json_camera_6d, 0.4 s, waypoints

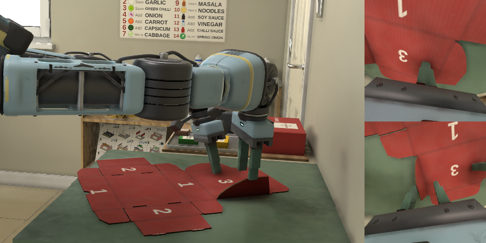R 144 106 1120, -5 95 30, -32 -30 90, 43. L 86 118 1285, 23 97 7, -29 0 96, 0. Base. Camera 1192, 4 -98 -20
{"right": {"position": [0.144, 0.106, 1.120], "rotation": [-0.946, 0.049, -0.320, -0.320, -0.299, 0.899], "gripper": 0.043}, "left": {"position": [0.086, 0.118, 1.285], "rotation": [-0.928, 0.241, -0.283, -0.292, -0.001, 0.957], "gripper": 0.000}, "base": [0.000, 0.000, 0.000]}

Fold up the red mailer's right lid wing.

{"right": {"position": [0.130, 0.119, 1.163], "rotation": [-0.944, 0.048, -0.327, -0.318, -0.398, 0.861], "gripper": 0.024}, "left": {"position": [0.086, 0.132, 1.287], "rotation": [-0.931, 0.230, -0.284, -0.291, 0.001, 0.957], "gripper": 0.000}, "base": [0.000, 0.000, 0.001]}
